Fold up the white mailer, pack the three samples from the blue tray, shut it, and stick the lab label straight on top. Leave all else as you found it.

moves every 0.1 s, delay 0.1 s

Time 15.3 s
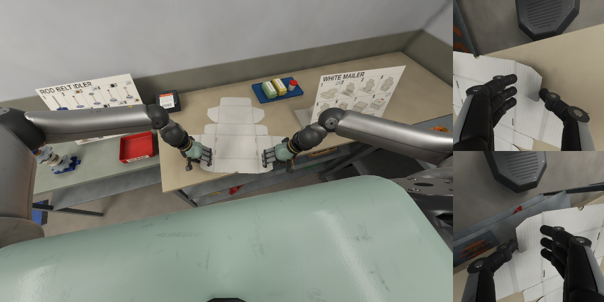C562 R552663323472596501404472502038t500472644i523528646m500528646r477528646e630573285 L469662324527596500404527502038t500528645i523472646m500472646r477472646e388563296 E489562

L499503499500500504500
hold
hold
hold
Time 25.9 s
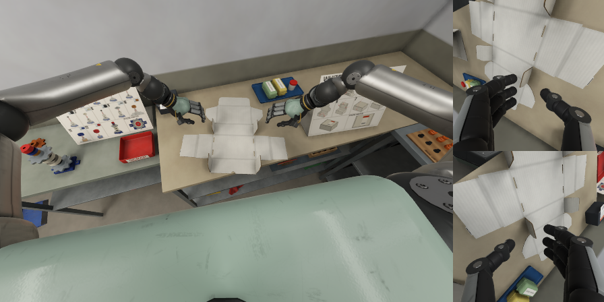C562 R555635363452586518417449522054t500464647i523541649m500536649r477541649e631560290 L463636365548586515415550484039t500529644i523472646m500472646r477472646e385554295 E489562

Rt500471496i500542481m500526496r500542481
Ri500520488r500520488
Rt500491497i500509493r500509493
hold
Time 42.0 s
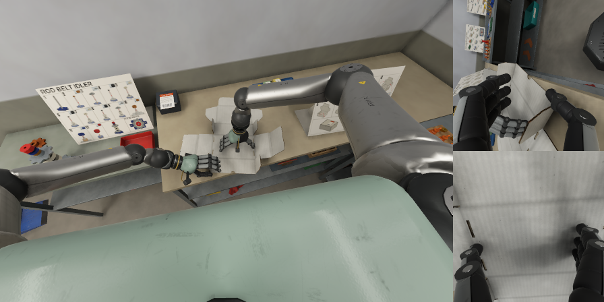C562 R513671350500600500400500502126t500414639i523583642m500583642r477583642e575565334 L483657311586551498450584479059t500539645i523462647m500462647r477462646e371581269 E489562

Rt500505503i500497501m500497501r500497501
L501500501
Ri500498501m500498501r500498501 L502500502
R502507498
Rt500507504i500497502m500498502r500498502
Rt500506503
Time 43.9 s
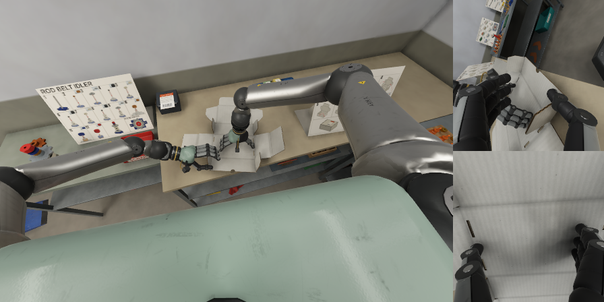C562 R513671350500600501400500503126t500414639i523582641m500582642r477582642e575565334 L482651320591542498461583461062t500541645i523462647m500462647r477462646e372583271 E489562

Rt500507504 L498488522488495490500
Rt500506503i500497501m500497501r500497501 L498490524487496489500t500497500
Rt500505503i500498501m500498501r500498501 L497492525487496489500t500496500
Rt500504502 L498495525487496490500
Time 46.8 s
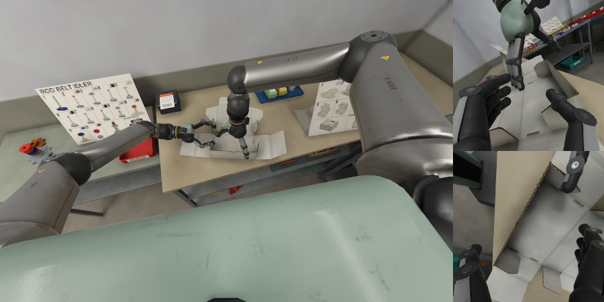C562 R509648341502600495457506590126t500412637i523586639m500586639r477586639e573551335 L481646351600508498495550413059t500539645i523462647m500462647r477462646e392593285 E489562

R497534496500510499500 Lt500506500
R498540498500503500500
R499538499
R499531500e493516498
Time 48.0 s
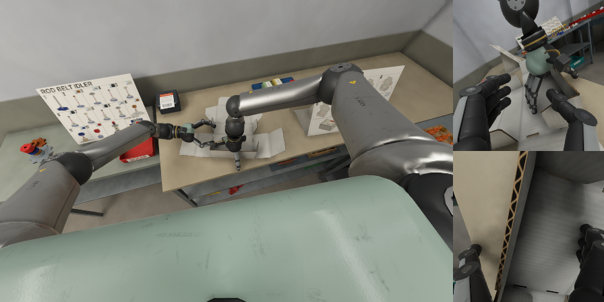C562 R507671341500600500470500595126t500412637i523587638m500587638r477588638e570565335 L480647352600508498495550414060t500540645i523462647m500462647r477462646e393593287 E489562

L498502501498500501500
L494494506494499502500
L494488514487498503500t500505500
L498486522479496505500t500500499
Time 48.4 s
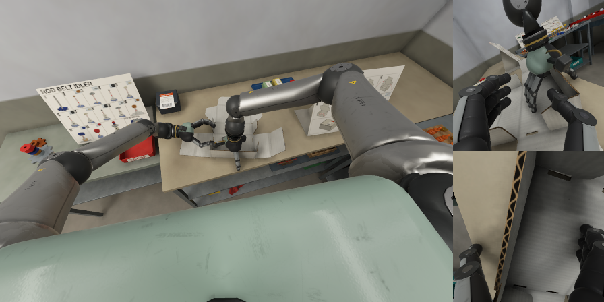C562 R507671341500600500470500596126t500413638i523587638m500588638r477588638e570565335 L479646353600510499494546411063t500543646i523462647m500462647r477462646e392592287 E489562

L503489526474494506500t500497499
L505490527472492507500t500496499
L505490527472491506500t500497500
L505491527472490506500
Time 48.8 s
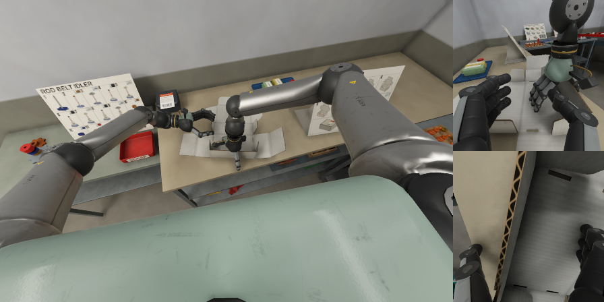C562 R507671341500600500470500595126t500413638i523587638m500588638r477588637e570565335 L480640365598520503502506400062t500541645i523462647m500462647r477462646e397588293 E489562

L505493528472489506500
L505496529472488506500
L507503529474487507500
L509514531476485509500
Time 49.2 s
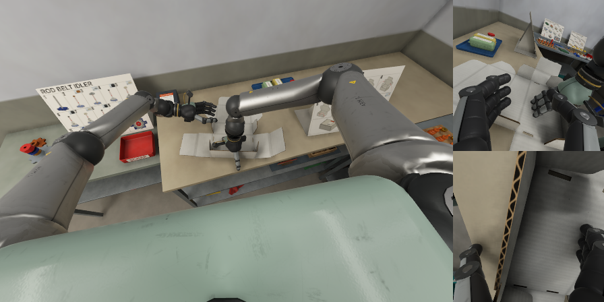C562 R507671341500600500470500596126t500413638i523587638m500588638r477588637e570565335 L482638377595530508519465408060t500540645i523462647m500462647r477462646e406584300 E489562

L510524532477484510500
L511531530479483510500e548490519
L510530524484485509500
L506527511489488507500
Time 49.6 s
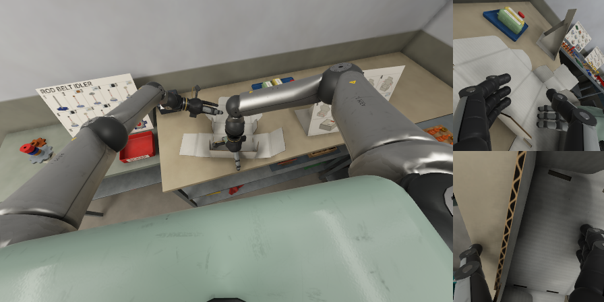C562 R507672341500600500470500595126t500413638i523587638m500588638r477588637e570565335 L486648389588545516542444429060t500540645i523462647m500462647r477462646e421581307 E489562

L502520502493492505500
hold
L499502500
hold
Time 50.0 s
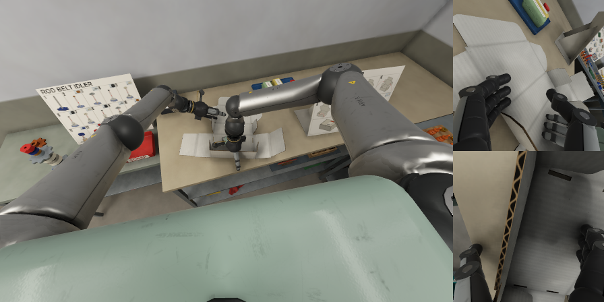C562 R507672341501600500470500596126t500413638i523587638m500588638r477588637e570565335 L487656392582554520554439442060t500540645i523462647m500462647r477462646e429582308 E489562

hold
hold
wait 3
L499501499
hold
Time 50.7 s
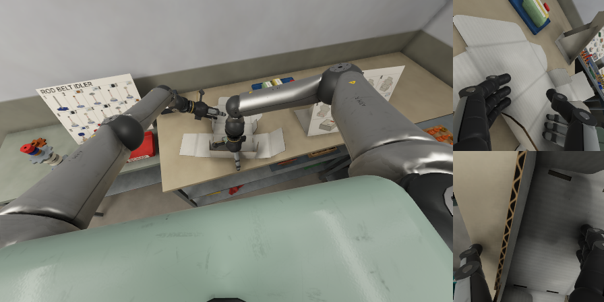C562 R507672341500600500470500595126t500413638i523587638m500588638r477588637e570565335 L487657392582554520554439442060t500540645i523462647m500462647r477462646e429582308 E489562

hold
hold
L500501495
L499501491
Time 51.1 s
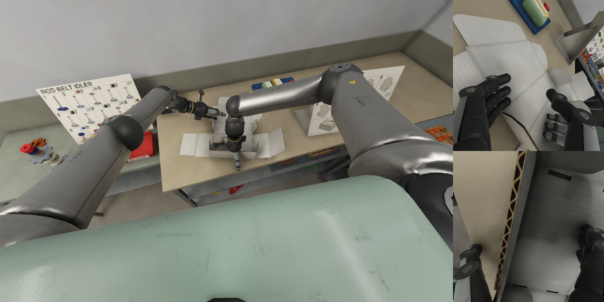C562 R507672341500600500470500595126t500413638i523587638m500588638r477588637e569565335 L487657391582554520554439442060t500540645i523462647m500462647r477462646e429582308 E489562

L497501489500499499500
L497499490
L497496490503502499500
L498493489505506498500
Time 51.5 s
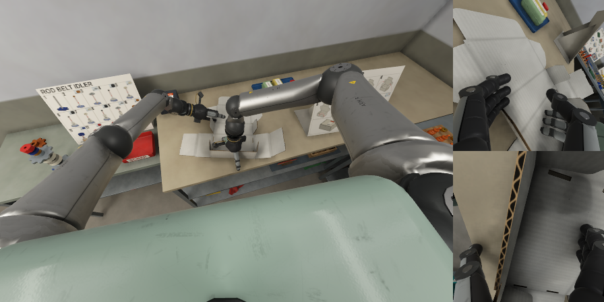C562 R507672341500600500470500595126t500413638i523587638m500588638r477588637e570565335 L487656387582553521554440441060t500540645i523462647m500462647r477459647e420587303 E489562

L498492488506508496500r500505500
L497491486507508496500
L497490484509509495500r500508500
L496490483509510494500r500509500
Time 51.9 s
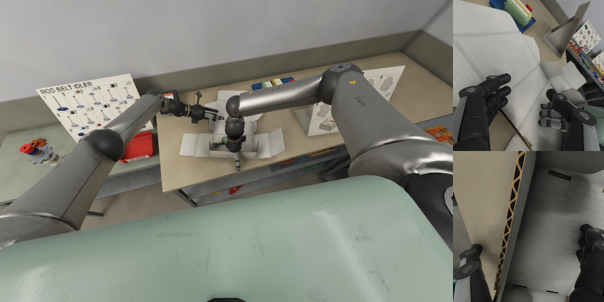C562 R507672341500600500470500595126t500413638i523587638m500588638r477588637e570565334 L485652383587546518543446428060t500540645i523462647m500462647r477456647e413589301 E489562

L495491481510510494500r500511500
L495492479510509493500r500512499
L494493478511509492500r500513499
L494495477511510491500r500513499
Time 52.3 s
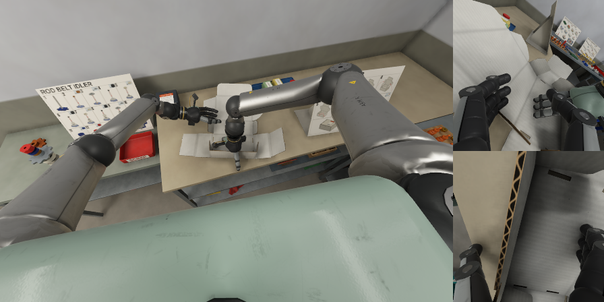C562 R507672341500600500470500595126t500413638i523587638m500588638r477588637e570565335 L484647376593535512527457414060t500540645i523462647m500462647r477458647e407590298 E489562

L494496476511509490500r500512499
L494498476511508490500r500511499
L494501475510508491500
L494503475510508491500
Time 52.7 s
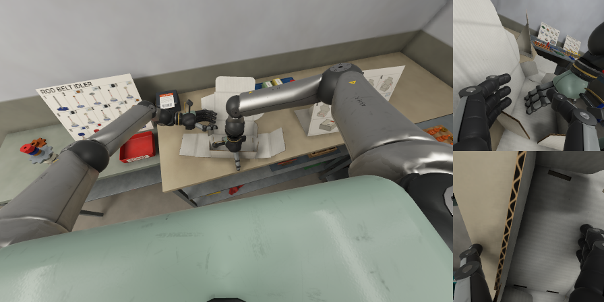C562 R507672341500600500470500595126t500413638i523587638m500588638r477588637e570565335 L482644366598520504510473404060t500540645i523462647m500462647r477464646e403591294 E489562

L495506475511506492500
L497508476511505494500r500505500
L498510476511503496500
L498511477511502498500r500503500
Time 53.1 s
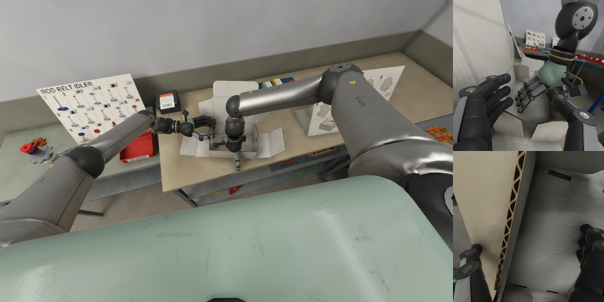C562 R507672341500600500470500595126t500413638i523587638m500588638r477588637e570565335 L480645357599510498499491400060t500540645i523462647m500462647r477466646e399594291 E489562

L498513481512502497500r500502500
L498513487513501495500r500501500
L498514491515501494500r500500501
L498515492514501494500r500501500
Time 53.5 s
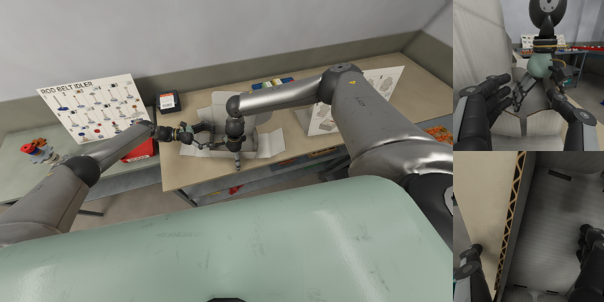C562 R507672341500600500470500595126t500413638i523587638m500588638r477588637e570565335 L479649350600503498498516401060t500540645i523462647m500462647r477463647e396598285 E489562

L498512495508500496500r500502500
hold
hold
Lt500504500
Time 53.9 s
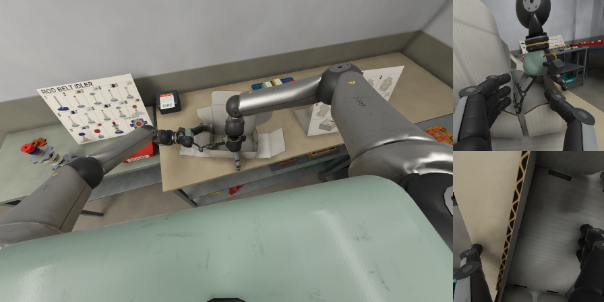C562 R507672342500600500470500595126t500413638i523587638m500588638r477588637e569565336 L479650349600499498498523403057t500536645i523462647m500462647r477463647e397599286 E489562

L499509499500500501500t500505500r500502500
Lt500506500
Lt500506500
Lt500507500
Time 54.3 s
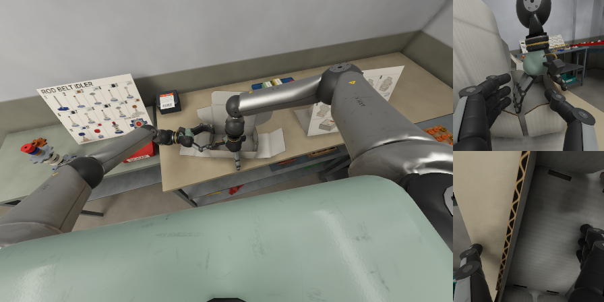C562 R507672342500600500470500595126t500413638i523587638m500588638r477588637e569565336 L479650349600500498498523403057t500537645i523462647m500462647r477463647e397598286 E489562

R501508499 Lt500499500i500502500m500502500r500503500
R502497499 Lt500496500i500505500m500505500r500505500
R503484498 L500510499
R503472497t500503502i500498502m500497502 Li500505500m500505500r500505500
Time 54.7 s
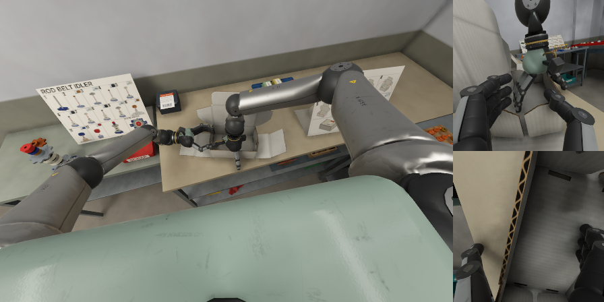C562 R507670341501600497470503595126t500416639i523586638m500586639r477586639e570565335 L479650348600499498498522403052t500535645i523465647m500465647r477464647e397598285 E489562

R502463497497499499500t500496498i500500501m500501500r500501500 Lt500495499
R504458498m500501500e505471503 Lt500487497i500507499m500507499r500506499
R505459500e503463503 Lt500483496i500509498m500508498r500509498
R503475500e500475502 Lt500491498i500505499m500505499r500507499
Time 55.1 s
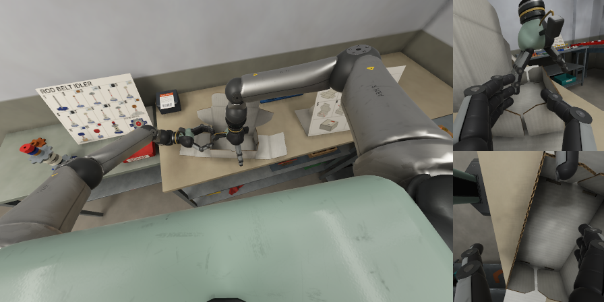C562 R509652339502600494469506595126t500413638i523586639m500586639r477586639e573552336 L479650348600500498498524403035t500524643i523472646m500472646r477468646e397599285 E489562

Lt500500501i500501500m500501500
Lt500506502i500498501m500498501r500504500
Lt500507502i500497501r500503500
R501500499 L501500499500500500500
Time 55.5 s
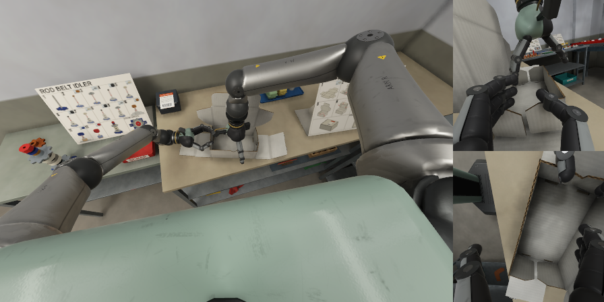C562 R509649339502600494469507595126t500412638i523586640m500586640r477586639e573549336 L479650348600499498498525403033t500523643i523473646m500473646r477469646e397598284 E489562

R501500499 Lm500499500
L500501499
hold
hold
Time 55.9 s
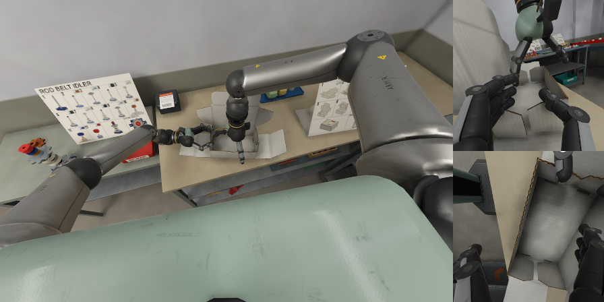C562 R509649339502600494469507595126t500412638i523586640m500586640r477586639e573549335 L479649348600500498498525403037t500527644i523472646m500472646r477469646e396598283 E489562

Lt500502500m500499500r500502500
Lt500503500i500499500r500501500
L500504497499500500500t500503501m500498500
R501500498 L499509495497500501500t500503501i500498500
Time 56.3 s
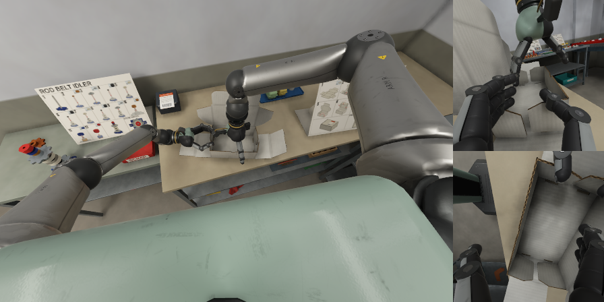C562 R509649339502600494469507595126t500412638i523586640m500586640r477586639e573549335 L479649348600499498498525403040t500528644i523471646m500471646r477469647e396598283 E489562

R501499498 L499512494496501501500
Lr500502500
R501500500 Lt500505501
hold
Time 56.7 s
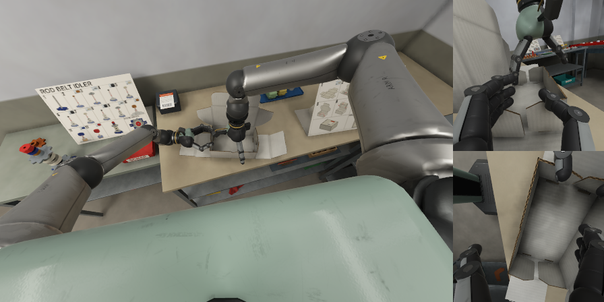C562 R509649339502600494469507595126t500412638i523586640m500586640r477586639e573549336 L479650348600499497498523403039t500526644i523470647m500470646r477467647e397598285 E489562

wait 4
R501500500
hold
hold
hold
R510489502502492501500t500505503i500496503m500495503r500497502
R520479504503484502500t500509505i500492505m500492505r500494504
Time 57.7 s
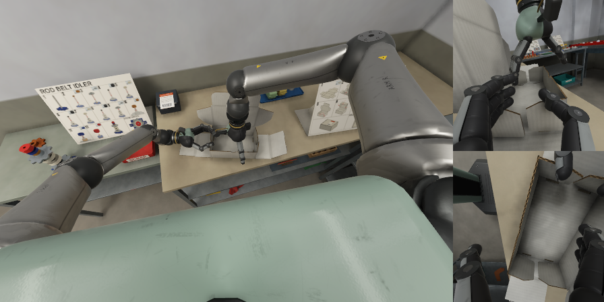C562 R510649339502600494468506594126t500412638i523586640m500586640r477586639e575548335 L479650348600499497497523403039t500526644i523470647m500470646r477467647e397598285 E489562

R526476504504482502500t500512507i500489506m500489506r500491506e528478491
R530476504503480502500t500512505i500488505m500489505r500489506e529470488 Le503502500
R537477505502478501500t500510503i500488503m500488503r500488504e535472484
R543478506501477500500t500508501i500490501m500490501r500488502
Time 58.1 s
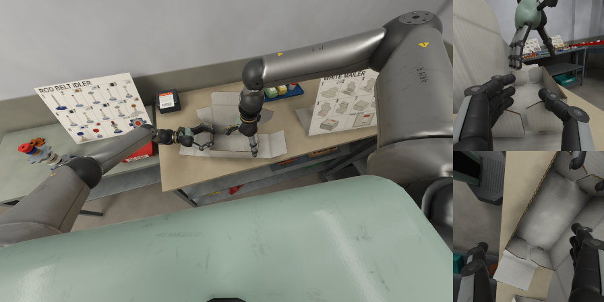C562 R521638341500600500442500581126t500425644i523574646m500574646r477576645e589536330 L479649348600499497497523403039t500526644i523470647m500470646r477467647e396598284 E489562

R548480505500476500500t500503500i500490500m500490500r500490501
R549481505501477500500t500501500i500490500m500491500r500491500
R547484506502478501500t500503500i500490500m500490500r500491500
R544488507503480501500t500506500i500490500m500489500r500490500e538498469
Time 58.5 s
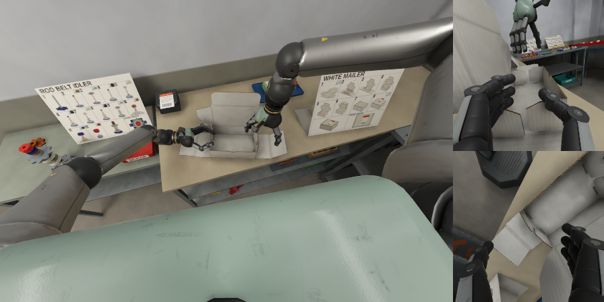C562 R539630343499600501420499560115t500429645i523562647m500562647r477564647e604533321 L479649348600499497497523403039t500526644i523470647m500470646r477467647e396598284 E489562

R540494509505484502500t500509500i500489500m500489500r500490500e535502468
R537497510507487503500t500511500i500489500m500489500r500489500e535507465
R535500510509489504500t500511500i500488500m500489500r500489500e534515462
R535501510510489504500t500511500i500488500m500488500r500488500e531519460
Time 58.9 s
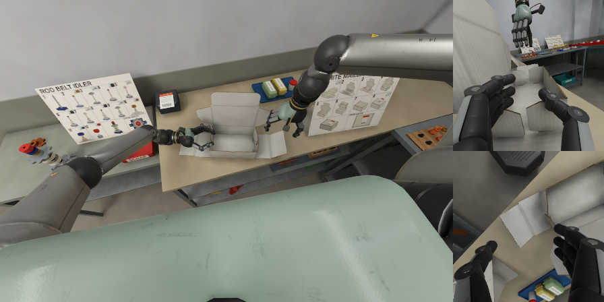C562 R560627348493599509407490535091t500439645i523547647m500547647r477550647e625536301 L479650348600499497497523403039t500526644i523470647m500470646r477467647e396598285 E489562

R535502510509490504500t500510500i500490500m500490500r500488500
R534502511510490503500t500510500i500495500m500495500r500495500
R533502510510490503500t500511500i500497500m500496500r500495500
R532502510510491503500t500511500m500498500
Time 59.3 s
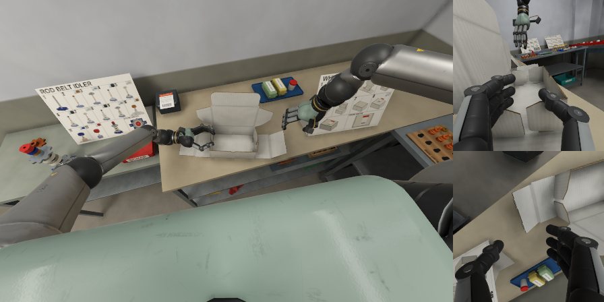C562 R575629352485596521404481518070t500450645i523537647m500537647r477539647e635544283 L479650348600499497497523403039t500526644i523470647m500470646r477467647e396598285 E489562

R528505509509492502500t500511500r500497500
R522509507507494501500t500504500i500496500m500496500r500496500
R513515505505496501500t500500499i500499500m500499500r500499500
R505519503t500502500
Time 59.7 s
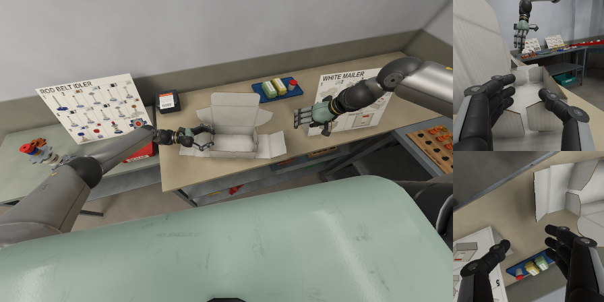C562 R585631356479593530403476506058t500460645i523536647m500535647r477536647e638548274 L479650348600499497497523403039t500526644i523470647m500470646r477467647e396598285 E489562

R500521500501499500500t500504500i500499500m500499500r500499500
R498523499t500510498i500496499m500496499r500495499
R498524499500500499500t500502500i500501500m500501500r500501500
R498524500r500502500
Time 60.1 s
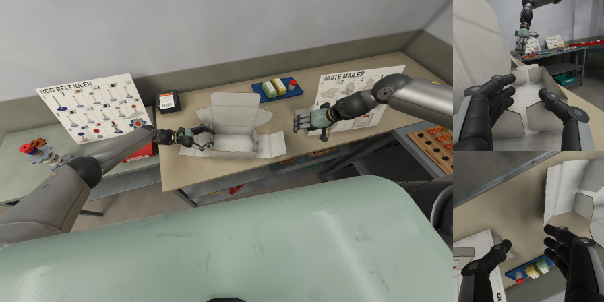C562 R587640356478592532403476503053t500463645i523534646m500533647r477534646e638549274 L479650348600499497497523403039t500526644i523470647m500470646r477467647e396598285 E489562

R497523500
R496523499
R495520499
R493518500
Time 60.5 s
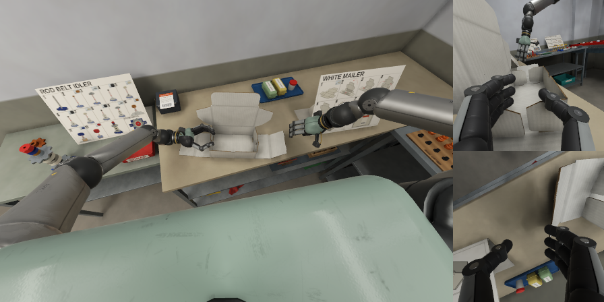C562 R586651356479593531403477503054t500463645i523535647m500535647r477535646e637550279 L479650348600499497497523403039t500526644i523470647m500470646r477467647e396598285 E489562

R490513500500500499500
R487508499
R485506499500500499500
R485505499
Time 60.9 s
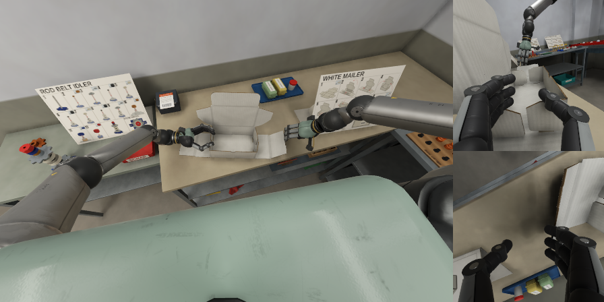C562 R583658357480593531403478504054t500463645i523534646m500535647r477535646e635550284 L479650348600499497497523403039t500526644i523470647m500470646r477467647e396598285 E489562

R488504499i500506501
Ri500511502m500508501
Ri500514503m500511502
Ri500517503m500513502 L498510496
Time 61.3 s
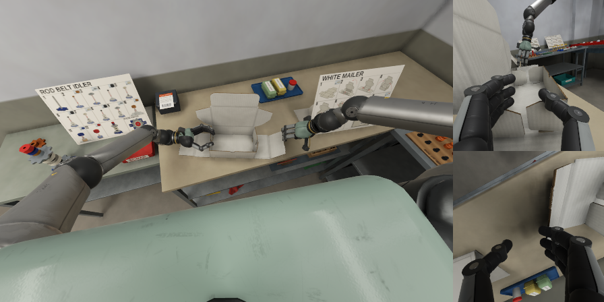C562 R580658357480593532403478504046t500463645i523525644m500527645r477535646e633550286 L478650348600500497498523403039t500526644i523470647m500470646r477468647e396598285 E489562

Ri500519503m500515502
Ri500521503m500517502
Ri500520503m500515502
Ri500521502m500516502
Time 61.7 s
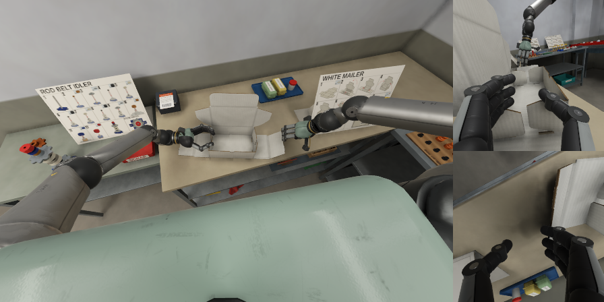C562 R580658357480593531403478504051t500463645i523529645m500531646r477535646e634550286 L479650348600499497498523403039t500526644i523470647m500470646r477468647e396598285 E489562

Ri500521502m500516502
Ri500522502m500516501
R493504499500500498500i500521501
hold
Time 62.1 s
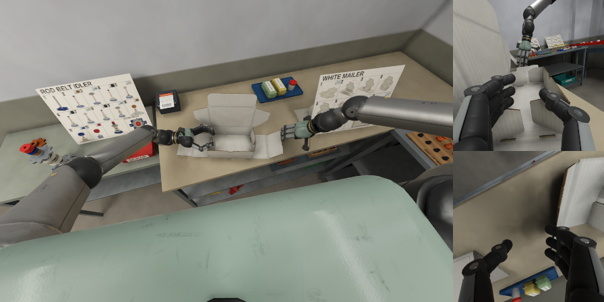C562 R579658357480593531403478503062t500463645i523542648m500543647r477535646e634550287 L478650348600500497498523403041t500529645i523470647m500470646r477465647e396598285 E489562

Ri500511500m500504500
R497502499i500508500m500502501
Ri500506500m500499501
Ri500504500m500497500 L498509497497500501500
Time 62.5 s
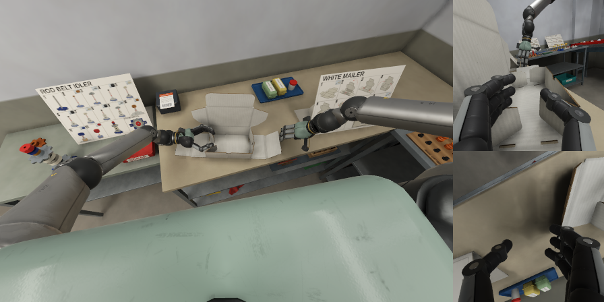C562 R579659357480593531403478503064t500463645i523543648m500544648r477535646e633550287 L479650348600499498498524403042t500529645i523470647m500470646r477464647e396598285 E489562

Ri500503500m500496500
Ri500502500m500496500
Ri500502500m500494500
Ri500501500m500495499
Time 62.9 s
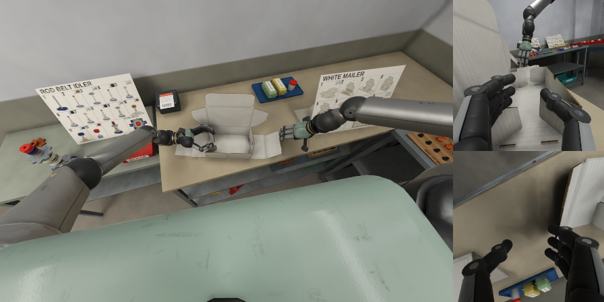C562 R579659357481593531402478503060t500463645i523540647m500540648r477535646e634550287 L479650348600499498498524403042t500529645i523470647m500470646r477464647e396598284 E489562

Ri500501500
Ri500501500
Ri500501500m500499500
Ri500501500 Lt500497500i500504500m500503500r500508499
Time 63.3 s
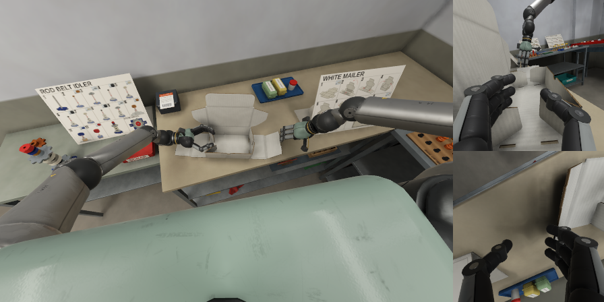C562 R579659357481593531402479503055t500463645i523538647m500536647r477535646e633550287 L479650348600499498498524403042t500529645i523470647m500470646r477464647e396598284 E489562

Ri500501500 L498510498t500493499i500506500m500506500r500511499
Ri500500499 L499510499t500488497i500508499m500508499r500514498
L499510499t500488497i500507499m500507499r500514498
L498510499t500495498i500504499m500504499r500511498
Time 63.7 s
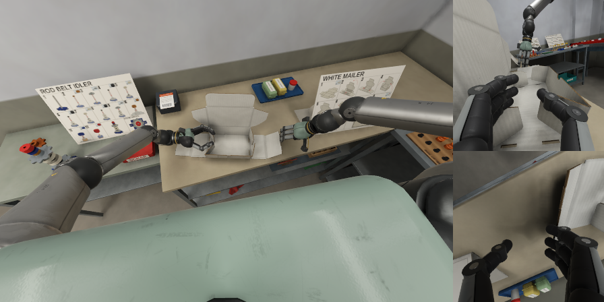C562 R579659357481593531402479503055t500463645i523537646m500535647r477535646e634550287 L479650349600500498498525403025t500520643i523477646m500477646r477468647e396598285 E489562

Ri500499500 Lt500501500i500500499m500500501r500509499
Lt500510503i500496501m500496501r500506500
Lt500511503i500495501m500495501r500505500
Ri500499501 Lt500510502i500496501
